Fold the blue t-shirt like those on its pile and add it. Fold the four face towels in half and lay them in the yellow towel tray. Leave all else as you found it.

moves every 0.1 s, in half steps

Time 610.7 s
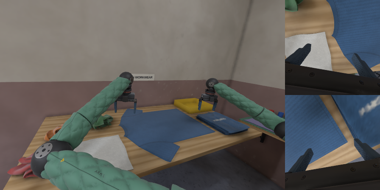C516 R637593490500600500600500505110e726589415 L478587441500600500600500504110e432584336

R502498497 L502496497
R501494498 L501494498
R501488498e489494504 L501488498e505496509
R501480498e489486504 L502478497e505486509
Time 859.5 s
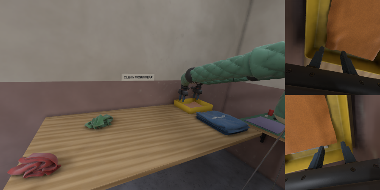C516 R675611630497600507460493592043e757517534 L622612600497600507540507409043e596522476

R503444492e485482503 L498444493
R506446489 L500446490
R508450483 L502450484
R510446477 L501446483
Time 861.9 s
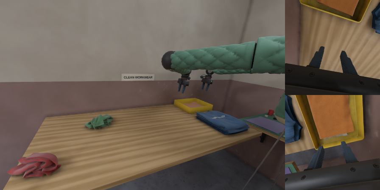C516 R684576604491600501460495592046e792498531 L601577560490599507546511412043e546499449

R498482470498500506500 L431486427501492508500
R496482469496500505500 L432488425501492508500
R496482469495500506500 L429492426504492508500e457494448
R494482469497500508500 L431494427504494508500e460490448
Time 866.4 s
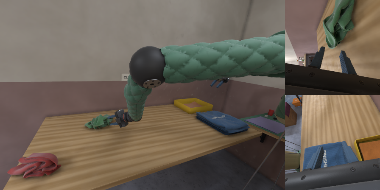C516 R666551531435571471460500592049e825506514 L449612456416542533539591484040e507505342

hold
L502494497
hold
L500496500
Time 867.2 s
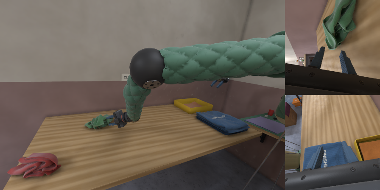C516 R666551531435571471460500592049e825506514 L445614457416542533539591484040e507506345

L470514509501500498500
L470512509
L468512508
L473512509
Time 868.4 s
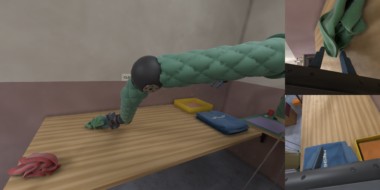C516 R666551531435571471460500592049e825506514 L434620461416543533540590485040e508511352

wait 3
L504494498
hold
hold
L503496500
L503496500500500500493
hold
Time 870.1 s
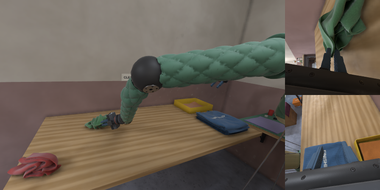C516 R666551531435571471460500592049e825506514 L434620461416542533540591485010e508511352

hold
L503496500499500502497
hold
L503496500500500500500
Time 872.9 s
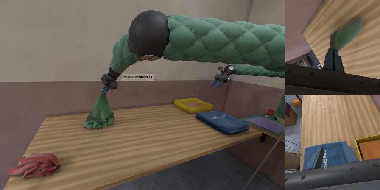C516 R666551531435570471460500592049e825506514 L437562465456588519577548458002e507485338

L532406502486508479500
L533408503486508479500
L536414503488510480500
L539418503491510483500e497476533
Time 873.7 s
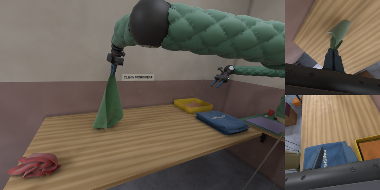C516 R666551531435570471460500592049e825506514 L453530467481598510578521441002e507477341

L558454508495510491500
L565454508496512492500
L574454510496512492500e500480523
L582454512496512492500
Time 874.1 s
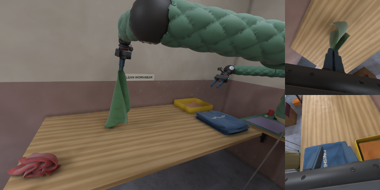C516 R666551530435571471460500592049e825506514 L468521469488599509573515433002e507474341

L587458513496514492500
L592462512496514492500
L596464515497512495500
L597470516497512495500
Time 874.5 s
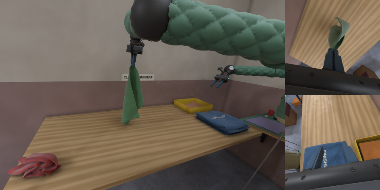C516 R666551531435571471460500592049e825506514 L488513473493600507567510426002e507473342

L602472517498514493500e499486537
L599476517497512495500e500480536
L596482518498510496500e500480538
L596488518497512498500
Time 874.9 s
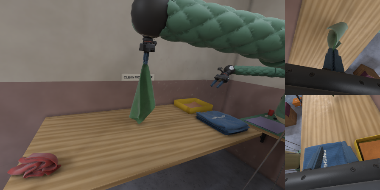C516 R666552531435570471460500592049e825506514 L509510477497600506560506420002e507470346

L592492517497510498500
L587496519497510498500
L586496517498510499500
L586496517498508499500e501488550
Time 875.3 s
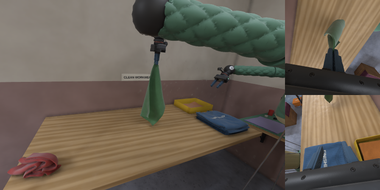C516 R666552531435571471460500592049e825506515 L528509481498600504554504416002e507468353

L589496517497508498500e503482554
L589496517497510498500e505480558
L587496519498508499500
L589494520498508499500
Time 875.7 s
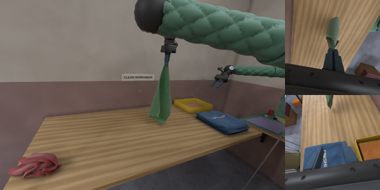C516 R666551531435570471460500592049e825506515 L547509485499600502549502413002e508464362

L589496520498508499500
L587498519498508499500e510484567
L586498517498508499500e514480570
L587496519498506499500
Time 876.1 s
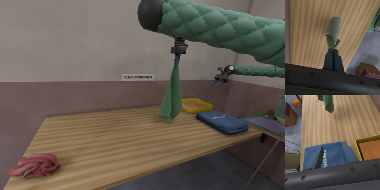C516 R666551531435570471460500592049e825506514 L566509489499600501544501410002e510461374

L588496521498506499500
L586496520500506500500
L570496515500506500500e517488562
L549498509e515488548
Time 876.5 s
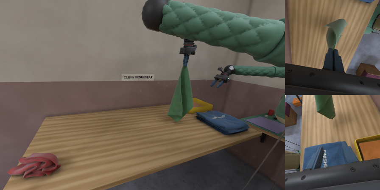C516 R667552531435570471460500592049e825506514 L582509494499600500540500409002e513458387

L525498504
L507496498
L498496496
hold
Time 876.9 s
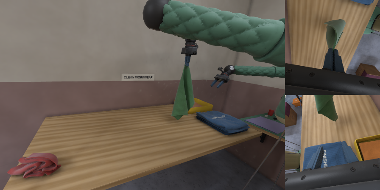C516 R667551531435570471460500592049e825506514 L584509494500600500540500409002e514457389

hold
L500498497500502500500
hold
hold
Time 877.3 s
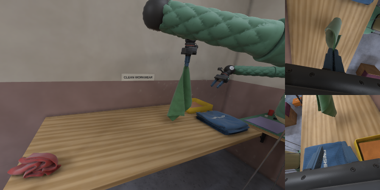C516 R667552531435570471460500592049e825506514 L584509494500600500540500408002e514457389

hold
hold
hold
hold
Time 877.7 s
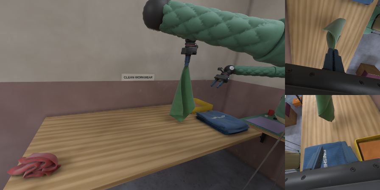C516 R667552531435570471460500592049e825506514 L584509494500600500540500408002e514457389

hold
hold
hold
hold
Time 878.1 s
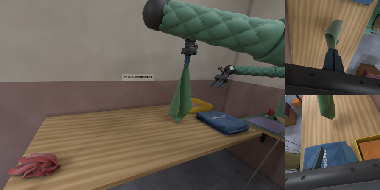C516 R667552531435570471460500592049e825506514 L584509494500600500540500408002e514457389

hold
hold
hold
hold
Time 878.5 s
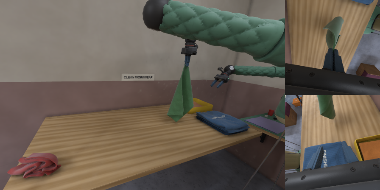C516 R667552531435570471460500592049e825506514 L584509494500600500540500408002e514457389

hold
hold
hold
hold
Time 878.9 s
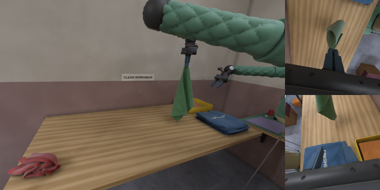C516 R667552531435570471460500592049e825506514 L584509494500600500540500408002e514457389

hold
hold
hold
hold
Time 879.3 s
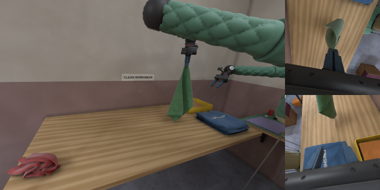C516 R667552531435570471460500592049e825506514 L584509494500600500540500408002e514457389

hold
hold
hold
hold
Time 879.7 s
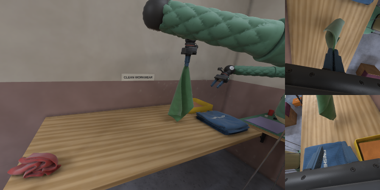C516 R667552531435570471460500592049e825506514 L584509494500600500540500408002e514457389

hold
hold
hold
R497496495 L502496497500504500500
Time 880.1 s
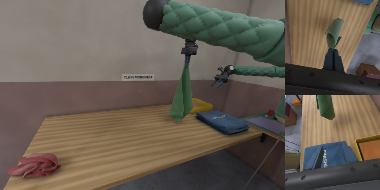C516 R667552531435570471460500592049e825506514 L584509494500600500539500408002e514457389

R492496494500498500500 L502496497500510500500
R489496491499496502500 L502496497500516500500
R487496490499496502500 L505498497500520500500
R485496490499496502500 L505498497500522500500
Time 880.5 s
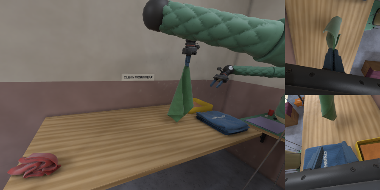C516 R664551529435570469457501590049e823507516 L585509494499600500528500404002e514457389

R485494490500496503500 L505496497500522500500
R484496488500494503500 L505496497501522498500
R484496488499494502500e473506514 L507496495501522498500
R484496488499496502500e473502514 L505496494500522500500
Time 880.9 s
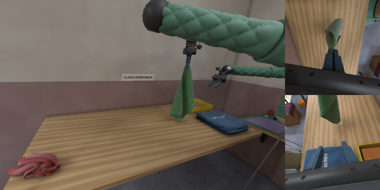C516 R660551527435568466454501589049e820508517 L586509494500600500511500401002e514458390

R486494489499496502500 L504498495500522500500
R486494489499496502500 L505498497500522500500
R484496488500496503500 L505498497500522500500
R484496488500496503500 L505496497500522500500e504500514
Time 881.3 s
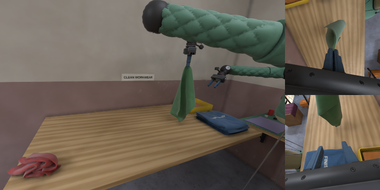C516 R657551525435567464451500587049e817508519 L586509494500600500494500400002e514459390

R486496489499494502500 L505496497500522500500
R486496489499494502500 L507496495500522500500
R484496488499496502500 L507498495500522500500
R484496488499496502500 L505498497500522500500
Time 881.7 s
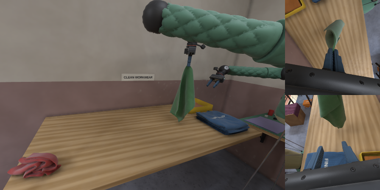C516 R653550523436566461448501585049e813510520 L588509493500600500478500403002e514459390

R487496487499496502497 L507496498500522500500
R487496487499496502500 L507496498500522500500
R486496489500494503500 L505496497500522500500
R486496489 L505496497500520500500e503502512
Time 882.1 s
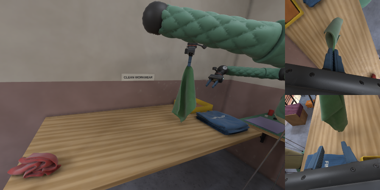C516 R650550521437565458445500583046e810512522 L588509493500600500462500408002e514460391

R484496488500496500500 L505498497500522500500
R484496488499494502500 L507496495500522500500
R484496488499494502500e470504512 L505496497501522498500
R484496488499496502500e474504510 L507498498501522498500
